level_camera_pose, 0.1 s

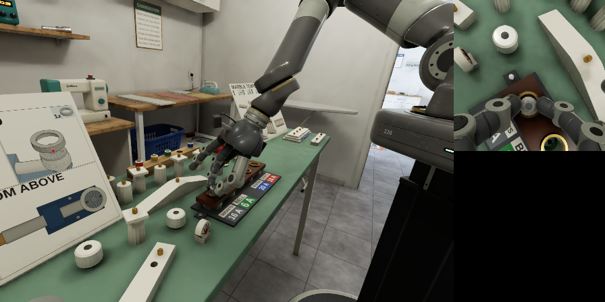R -9 277 511, -46 87 -17, -42 -4 91, 16, tips 0 -22 175, 30 94 176, 0 18 178, -30 94 177. Base. Camera 340, 2 34 94, 100 -7 0
R498569378454587483458496591016t500500500i500500500m500500500r500500500 B500500500

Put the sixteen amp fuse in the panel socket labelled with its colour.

R497569378454587483458496591001t500509497m500486495
